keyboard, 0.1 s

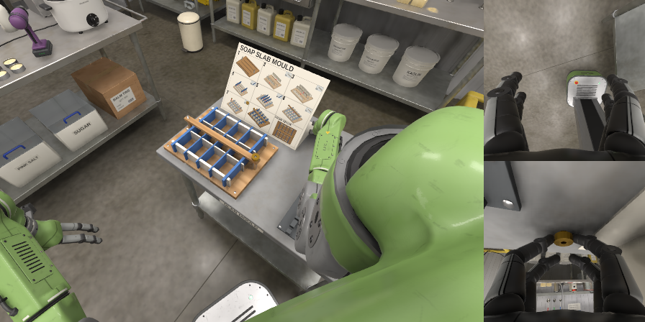R 351 750 672, 23 79 57, -93 0 38, 25, tips 18 -22 147, 18 20 147, -18 15 145, -18 -15 145. L -468 642 153, 0 100 0, 84 0 55, 126, tips 18 74 147, 18 -74 147, -18 -74 147, -18 74 147. Base. Head -33 55. Camera 770, 0 82 57, 100 0 0

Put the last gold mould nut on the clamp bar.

R> r15 x15
